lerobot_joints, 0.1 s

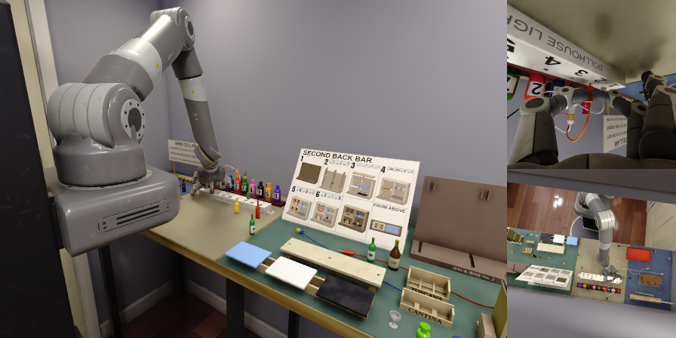R joints -34 50 -6 113 -19 -36 -64, 612 369 909, 50 51 -71, -72 70 -1, 4, tips 0 -17 159, 30 94 176, 0 11 161, -30 94 176. Torso joints 861. Base. Camera -106 -501 1275, 73 64 -25, 66 -75 1
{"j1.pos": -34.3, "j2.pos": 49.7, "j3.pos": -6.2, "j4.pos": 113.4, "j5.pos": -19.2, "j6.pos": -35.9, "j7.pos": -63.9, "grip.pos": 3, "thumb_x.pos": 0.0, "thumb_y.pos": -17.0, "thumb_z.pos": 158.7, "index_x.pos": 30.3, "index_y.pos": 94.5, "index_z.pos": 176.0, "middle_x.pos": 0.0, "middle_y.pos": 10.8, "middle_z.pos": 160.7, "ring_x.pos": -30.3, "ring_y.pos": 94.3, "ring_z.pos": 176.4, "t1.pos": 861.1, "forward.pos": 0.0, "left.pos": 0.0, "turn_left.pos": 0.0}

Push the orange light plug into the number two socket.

{"j1.pos": -34.2, "j2.pos": 49.9, "j3.pos": -6.1, "j4.pos": 113.3, "j5.pos": -19.4, "j6.pos": -35.8, "j7.pos": -63.8, "grip.pos": 0, "thumb_x.pos": 0.0, "thumb_y.pos": -6.5, "thumb_z.pos": 151.7, "index_x.pos": 30.3, "index_y.pos": 95.0, "index_z.pos": 176.0, "middle_x.pos": 0.0, "middle_y.pos": -4.7, "middle_z.pos": 151.5, "ring_x.pos": -30.3, "ring_y.pos": 94.5, "ring_z.pos": 176.3, "t1.pos": 861.0, "forward.pos": 0.0, "left.pos": 0.0, "turn_left.pos": 0.0}
